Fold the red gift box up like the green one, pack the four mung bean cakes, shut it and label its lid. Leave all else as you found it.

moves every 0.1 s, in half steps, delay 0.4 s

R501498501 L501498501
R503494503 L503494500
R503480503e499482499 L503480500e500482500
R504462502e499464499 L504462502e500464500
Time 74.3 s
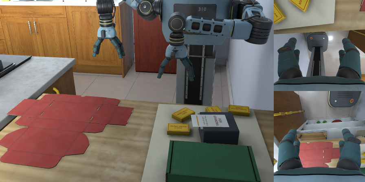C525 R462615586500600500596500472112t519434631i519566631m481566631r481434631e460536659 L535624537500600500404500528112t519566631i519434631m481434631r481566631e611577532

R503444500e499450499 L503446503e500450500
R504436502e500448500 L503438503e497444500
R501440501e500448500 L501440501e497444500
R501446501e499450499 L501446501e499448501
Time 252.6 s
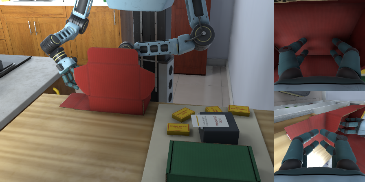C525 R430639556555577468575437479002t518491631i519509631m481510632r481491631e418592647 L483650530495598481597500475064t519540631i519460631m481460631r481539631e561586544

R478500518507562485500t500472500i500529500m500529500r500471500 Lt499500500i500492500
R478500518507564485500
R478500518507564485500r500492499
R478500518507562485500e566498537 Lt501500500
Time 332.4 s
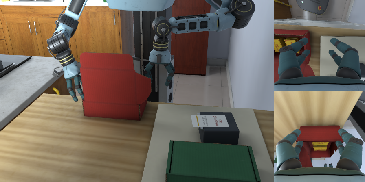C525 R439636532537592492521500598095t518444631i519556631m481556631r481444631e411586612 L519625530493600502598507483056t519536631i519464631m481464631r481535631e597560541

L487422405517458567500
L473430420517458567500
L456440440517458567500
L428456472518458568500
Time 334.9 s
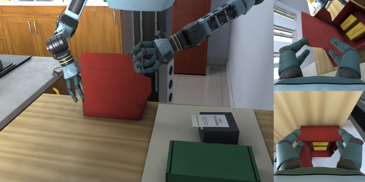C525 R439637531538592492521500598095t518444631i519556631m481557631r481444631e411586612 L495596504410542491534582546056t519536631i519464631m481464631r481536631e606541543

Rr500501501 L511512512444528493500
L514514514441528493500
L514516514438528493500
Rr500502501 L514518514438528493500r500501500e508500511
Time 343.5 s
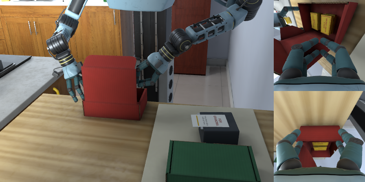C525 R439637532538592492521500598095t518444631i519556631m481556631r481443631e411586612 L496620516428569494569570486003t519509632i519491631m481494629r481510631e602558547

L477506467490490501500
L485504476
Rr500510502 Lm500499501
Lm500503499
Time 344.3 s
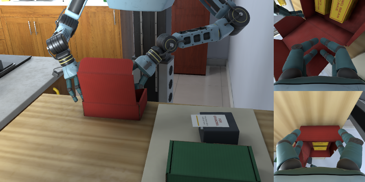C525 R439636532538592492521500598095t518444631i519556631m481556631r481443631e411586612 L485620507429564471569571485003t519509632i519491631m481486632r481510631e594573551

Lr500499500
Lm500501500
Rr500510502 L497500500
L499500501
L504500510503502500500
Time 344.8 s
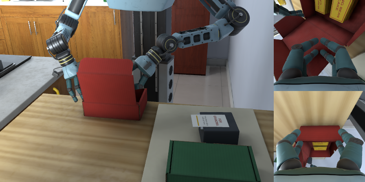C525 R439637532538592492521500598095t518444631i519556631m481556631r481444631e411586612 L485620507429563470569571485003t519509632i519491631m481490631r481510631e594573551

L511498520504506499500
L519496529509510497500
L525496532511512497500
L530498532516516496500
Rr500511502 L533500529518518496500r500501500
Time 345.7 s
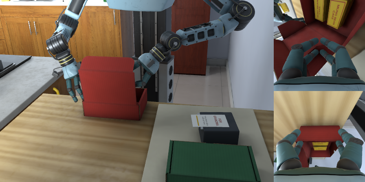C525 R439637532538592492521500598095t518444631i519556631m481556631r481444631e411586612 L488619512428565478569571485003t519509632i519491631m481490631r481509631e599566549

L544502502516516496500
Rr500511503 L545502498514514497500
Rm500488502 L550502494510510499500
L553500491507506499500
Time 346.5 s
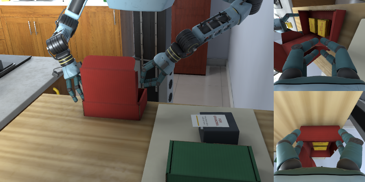C525 R439637531538592492521500598095t518444631i519556631m481557631r481444631e411586612 L503620517429570506569571486003t519509632i519491631m481491631r481510631e605550545

hold
L501494499497504500500t500505500i500495500m500495500r500505500
L507460490487518501500t500517500i500483500m500483500r500517500
L517422481476536498500t500519500i500481500m500481500r500519500
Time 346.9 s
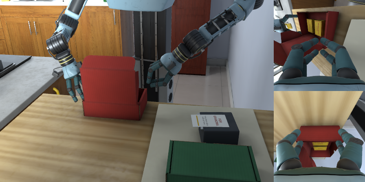C525 R439637532538592491521500598095t518444631i519556631m481556631r481444631e411586612 L510620516430571508569571486003t519509632i519491631m481491631r481510631e607546546

L522396474468546498500
L520390472466550499500
L503398472465552501500
Rm500488502r500511501 L481410471465554501500r500501500
L447434471465554501500e465598472
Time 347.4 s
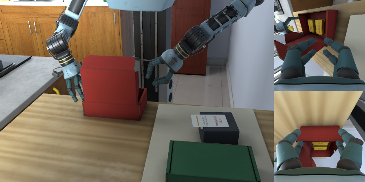C525 R439637531538592491521500598095t518444631i519556631m481556631r481444631e411586612 L511616515430571510568570478020t519519632i519482632m481482632r481518632e607541545

L416454470466552499500e430632450
R500516503 L392466468465550498500e397628433
L382470469463550499500
L380470473463550499500
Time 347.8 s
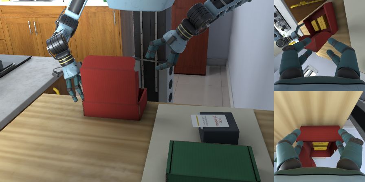C525 R439637532538592491521500598095t518444631i519556631m481556631r481444631e411586612 L513595509435575516554560441042t519529632i519471631m481471631r481529631e608535544

Rm500487502r500510502 L382474478463550499500
L383488487463550499500
L384502497463550499500
L384518512463550499500
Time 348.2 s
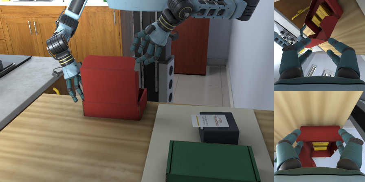C525 R439637531538592492521500598095t518444631i519556631m481557631r481444631e411586612 L497588503441579519531544416042t519529632i519471631m481471631r481529631e592556534

L392526520465548501500
Rm500487502r500510503 L426522518475532499500
L464514509
L491506503496504501500
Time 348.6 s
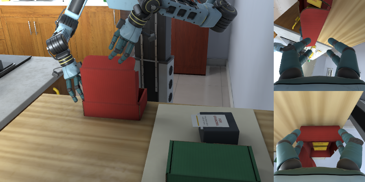C525 R439637531538592492521500598095t518444631i519556631m481557631r481444631e411586612 L476586500448583519501524403042t519529632i519471631m481471631r481529631e569562523

hold
Rr500510502
L501504501
L503514514
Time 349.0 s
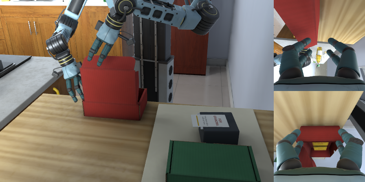C525 R439637532538592491521501598095t518444631i519556631m481556631r481444631e411586612 L461589503453587517480508402042t519529632i519471631m481471631r481529631e556562520

L506526530
Rm500488503 L510530543500500497500
L512528550499500493500
L510526554499500490500
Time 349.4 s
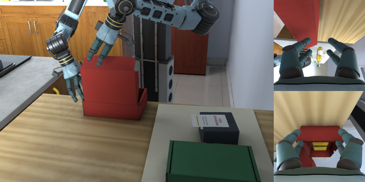C525 R439637532538592491521501598095t518444631i519556631m481556631r481444631e411586612 L461589503452586517479507403042t519529632i519471631m481471631r481529631e556562521

L509526555499500490500
L509530550499502490500
Rm500489502 L508534543499502493500
L506538536499502493500
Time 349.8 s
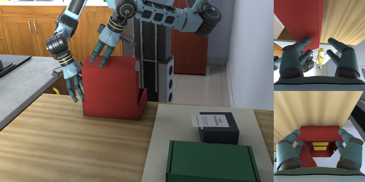C525 R439637532538592491521501598095t518444631i519556631m481556631r481444631e411586612 L463594510454587516479507402042t519529632i519471631m481471631r481529631e559565522

L506542533499500493500
L505544531499500493500i500498500
L505544531496500493500
L505544531486500494500
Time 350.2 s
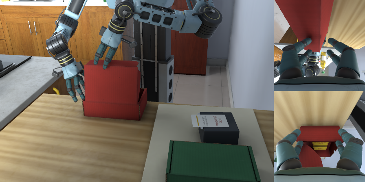C525 R439637532538592492521500598095t518444631i519556631m481556631r481444631e411586612 L464599519459590515479507402041t519529632i519472631m481471631r481529631e560567524

L506542533476500495500
L506540533469500496500
Rr500509501 L505538531465500498500i500504501
Rm500490502 L504536527463500499500
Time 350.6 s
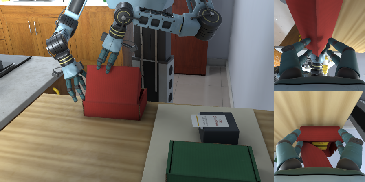C525 R439637532538592492521500598095t518444631i519556631m481556631r481444631e411586612 L465605524462591515480507402043t519529632i519470631m481471631r481529631e560569525

L504534524463500499500i500506501
L504534521462498501500i500508500
L502536520462498501500i500509500
Rr500509502 L504536518462496501500i500510499
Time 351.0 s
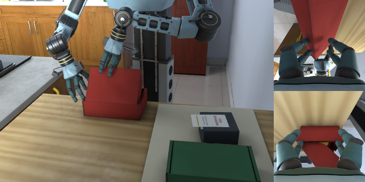C525 R439637532538592492521500598095t518444631i519556631m481555631r481444631e411586612 L467613530466594499480492402047t519529632i519466631m481471631r481529631e561572528

L502534517465498501500
L501524510475498499500i500510499
Rm500491501 Li500509499
Li500508499
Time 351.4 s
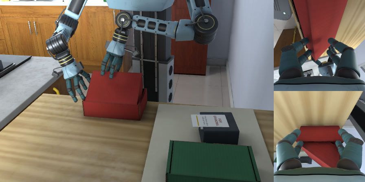C525 R439637532538592492521500598095t518444631i519556631m481555631r481444631e411586612 L467619535466591478480470407046t519529632i519467632m481471631r481529631e560575530

hold
Rm500492502 L499502493499500501500i500506499
L499504493497500503500i500505499
L499510496491500503500
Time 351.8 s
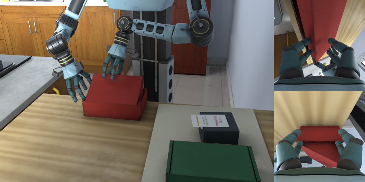C525 R439637532538592492521500598095t518444631i519556631m481555631r481444631e411586612 L468623538467587463481456412042t519529632i519471631m481471631r481529631e558578533

Rm500492502 L499520496483500502500
L499526499479500504500i500503500
L500528500477500505500
Rm500493502 L501526504477500505500i500502500
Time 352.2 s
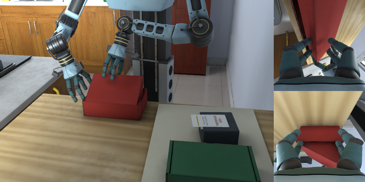C525 R439637532538592492521500598095t518444631i519556631m481555631r481444631e411586612 L468623538467586462482455413040t519529632i519473631m481471631r481529631e558578533

L501524507482502504500
Rr500509502 L500518503i500501501
Lt500499500
Rr500508502 L500504497499500501500t500499499i500500501
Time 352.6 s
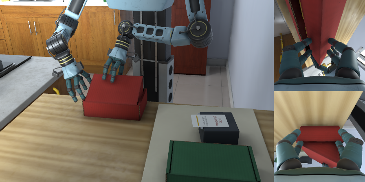C525 R439637532538592492521500598095t518444631i519556631m481555631r481444631e411586612 L468627538465581452483445419040t519529632i519473630m481471631r481529631e557580535

L500502497499500501500
Li500501500
hold
Rm500493502r500507502 L499500496501500499500
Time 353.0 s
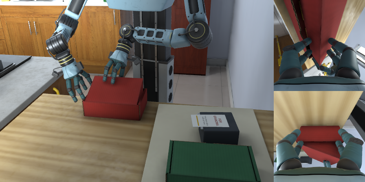C525 R439637532538592492521500598095t518444631i519556631m481556631r481445631e411586612 L468629539464577448483439422041t519530632i519473631m481471631r481529631e557582536

L500500494513500496500i500501500
L500498497526500495500
Rr500507502 L500500497536500494500i500501499
L501504499540500492500
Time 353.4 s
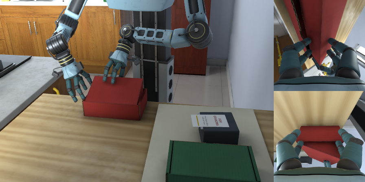C525 R439637532538592492521500598095t518444631i519556631m481556631r481445631e411586612 L468629539463577447483439423042t519529631i519472631m481471631r481529631e557582537

R501514504 L500510500540500492500t499498500
R503510503 L501514501540500492500i500505500
R503498503 L500520503537500492500i500503500
R498484504m500494501r500507502 L500524503534500492500t500499501i500501500
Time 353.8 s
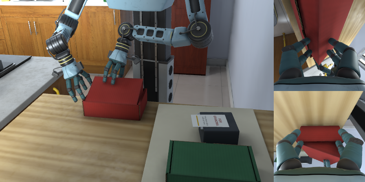C525 R439637532538592491521500598095t518444631i519556631m481556631r481445631e411586612 L468629539466584457482449416045t519530631i519469632m481471631r481529631e558581535

R484460507 L500522503528500495500
R469442511m500500499r500502500 L501518504521500496500i500499500
R470452509m500504499r500496498
Rm500506499r500494498 Lt501498500
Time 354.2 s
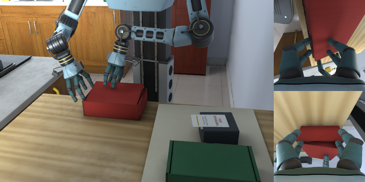C525 R439636532538592492521500598095t518444631i519556631m481554632r481446632e411586612 L468633540471594480480474406041t518529631i519472631m481471631r481529631e558579534

hold
R501498501
R501498501500502500500
hold
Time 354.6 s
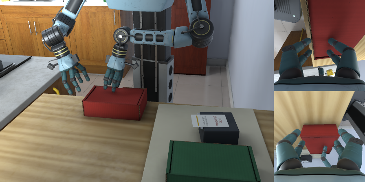C525 R435628533537593492521500598095t518444631i519556631m481552632r481449632e408585613 L468635541473596491480486403043t518530632i519471631m481471631r481529631e558579533

R501500501r500499500 Lt500497499
Rt500494500i500505500m500506500r500494500 L501500501t500503499i500494500m500494500r500506500
Rt500490500i500510500m500510500r500489500 L503484500t500506499i500492500m500492500r500507500
L509464497501498499500t500508500m500493500
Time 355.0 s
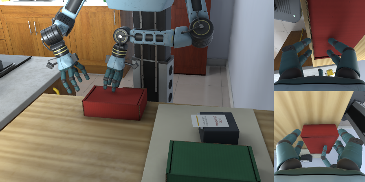C525 R434628533537593492521500598095t518444631i519556631m481556631r481445631e407584613 L468635541473596491479486403043t519530632i519471631m481471631r481529631e558579533

L537454478502480496500t500505500
L572454456500460492500
L598460440499446490500
L608462433499440487500
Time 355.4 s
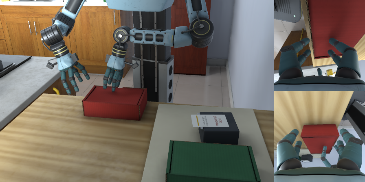C525 R434628533537593492522500598109t518437631i519562631m481562632r481438631e407584614 L468634540473596492480486403051t519533631i519466631m481466631r481534631e558579533

L610462430497436486500
L608464427499436484500
L602468422499436484500
L598474414497436486500r500501500
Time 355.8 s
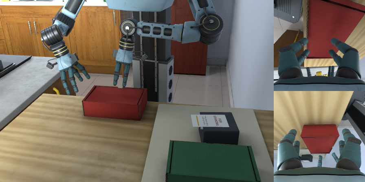C525 R434628533537593492522500598112t518434631i519566631m481566631r481434631e408584614 L478626534479597487498487401057t519537631i519464631m481464631r481536631e566575532

L593480406497436486500
L587488397497436486500
L582492391497436486500
L579496389497436486500
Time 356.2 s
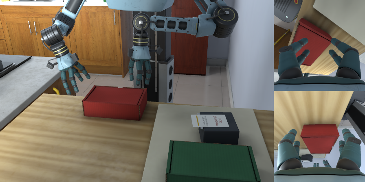C525 R434628533537593492522500598112t518434631i519566631m481566631r481434631e408584614 L500620519495598481539485409057t519537631i519463631m481464631r481536631e577569531

L577500390497436486500
L576504389497438486500
L576508389497438486500
L576512389497438486500
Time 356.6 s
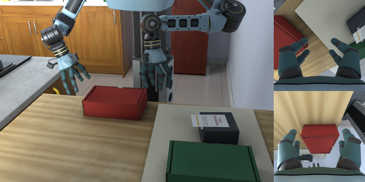C525 R434628533537593492522500598112t518434631i519566631m481566631r481434631e408584614 L515617500511598482569480431057t519537631i519463631m481464631r481536631e583563531

L576514389497436486500
L573514394497440486500
L551508429497460491500
L525504468497480494500
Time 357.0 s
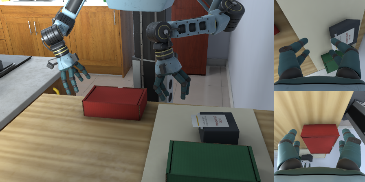C525 R434628533537593492522500598112t518434631i519566631m481566631r481434631e408584614 L529618480525596489589473462057t519537631i519463631m481464631r481536631e581562528

hold
hold
hold
hold
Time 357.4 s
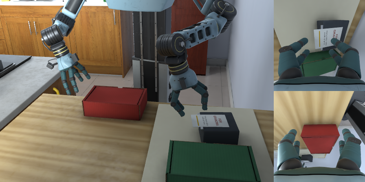C525 R434628533537593492522500598112t518434631i519566631m481566631r481434631e407584614 L540621464533594498594467490057t519537631i519463631m481464631r481536631e572561524

hold
L506516503
L514534506
L520546506499502501500
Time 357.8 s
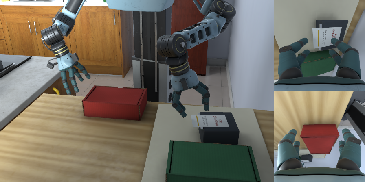C525 R434628533537593492522500598112t518434631i519566631m481566631r481434631e407584614 L541621463534594498594466493057t519537631i519463631m481464631r481536631e571561524

L520546506
L518540505
L517530503
L518518502
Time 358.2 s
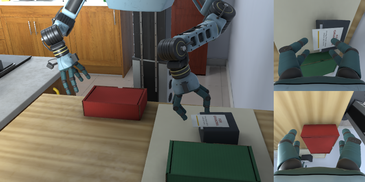C525 R434628533537593492522500598112t518434631i519566631m481566631r481434631e407584614 L542625464534594498594466493057t519537631i519463631m481464631r481536631e571562524

L517508500
L513500502
L506498503
hold
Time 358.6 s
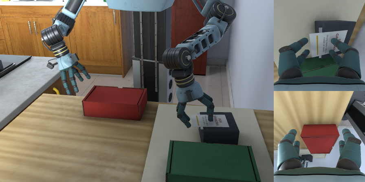C525 R434628533537593492522500598112t518434631i519566631m481566631r481434631e407584614 L546632464534594497594466493057t519537631i519463631m481464631r481536631e572564526

hold
hold
hold
hold
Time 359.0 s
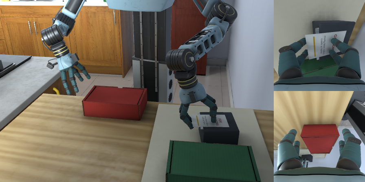C525 R435628533537593492522500598112t518434631i519566631m481566631r481434631e407584614 L548632464534594497594466492057t519537631i519463631m481464631r481536631e573564526

L501496504
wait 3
L499494501t500495500i500505500m500505500r500495500
L499488501
L500484503t500495500i500505500m500505500r500495500
